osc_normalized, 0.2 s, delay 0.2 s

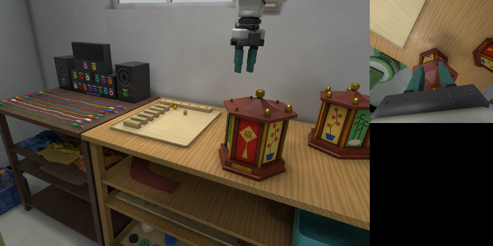R 645 -354 289, 0 -1 -100, 72 -69 1, 36. Base. Camera -140 -537 415, 82 42 -39, 46 -89 3

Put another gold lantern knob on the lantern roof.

[0.136, 0.230, -0.084, 0.000, 0.000, 0.000, 0.23, 0.000, 0.000, 0.000]
